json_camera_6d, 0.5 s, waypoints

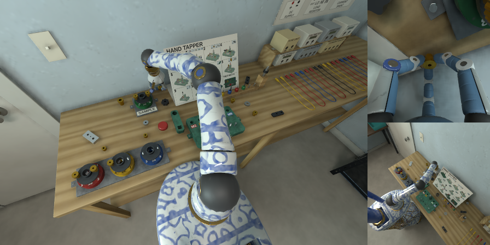R -143 -213 933, 4 30 95, -77 -59 22, 19, tips 0 -17 145, 17 9 146, -15 8 146. Base. Head -22 55. Camera 676, 0 -57 -82
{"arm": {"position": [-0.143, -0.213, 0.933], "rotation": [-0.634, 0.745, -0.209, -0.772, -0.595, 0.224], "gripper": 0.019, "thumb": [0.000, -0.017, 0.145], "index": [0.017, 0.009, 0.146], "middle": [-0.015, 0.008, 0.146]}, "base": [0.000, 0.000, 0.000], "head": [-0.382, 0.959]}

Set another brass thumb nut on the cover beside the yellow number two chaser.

{"arm": {"position": [-0.149, -0.255, 0.825], "rotation": [-0.437, 0.852, -0.286, -0.899, -0.423, 0.114], "gripper": 0.004, "thumb": [0.000, 0.002, 0.135], "index": [-0.009, -0.005, 0.128], "middle": [0.010, -0.005, 0.130]}, "base": [0.000, 0.000, 0.000], "head": [-0.382, 0.959]}
